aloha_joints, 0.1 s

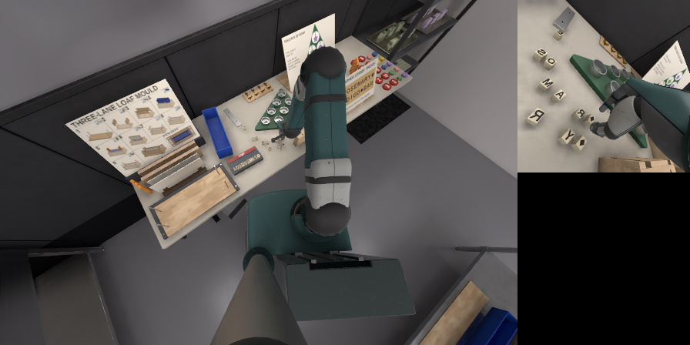R joints 0 57 115 -30 -11, 562 13 49, 2 -11 -99, 99 16 0, 15, tips 15 26 124, 16 68 126, 7 44 74. Torso joints 827. Base. Head -3 68. Camera -4 170 893, 37 -2 -93, -5 -100 0
[-0.008, 0.994, 2.013, -0.517, -0.187, 0.16, 0.015, 0.026, 0.124, 0.016, 0.068, 0.126, 0.007, 0.044, 0.074, 0.827, 0.000, 0.000, 0.000, -0.046, 1.187]

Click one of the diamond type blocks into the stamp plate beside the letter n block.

[-0.005, 1.035, 1.988, -0.534, -0.189, 0.15, 0.016, 0.026, 0.124, 0.016, 0.068, 0.126, 0.006, 0.044, 0.074, 0.827, 0.000, 0.000, 0.000, -0.047, 1.187]
